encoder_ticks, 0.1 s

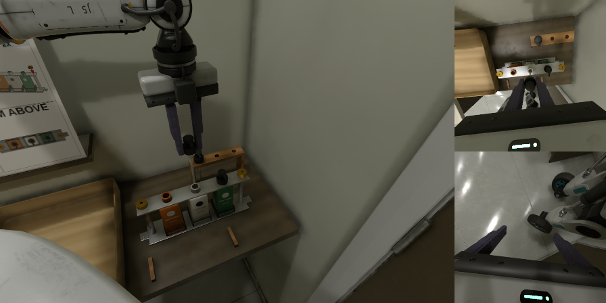R joints -48 5 27 59 -111 47 -16, -136 -317 484, 2 35 -94, 89 42 18, 128. L joints 134 60 -122 109 -69 90 100, 413 314 1075, 0 0 -100, 84 -54 0, 30. Torso joints 392. Base. Head 32 40. Camera 142 45 1371, 65 41 -64, 53 -85 0
1503,2109,2360,2715,783,2588,1861,128,3569,2736,657,3286,1265,3074,3180,30,392,0,0,2048,2413,2504

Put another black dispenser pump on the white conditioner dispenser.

1503,2109,2360,2716,782,2588,1862,128,3531,2750,643,3315,1221,3029,3195,0,392,0,0,2048,2413,2504
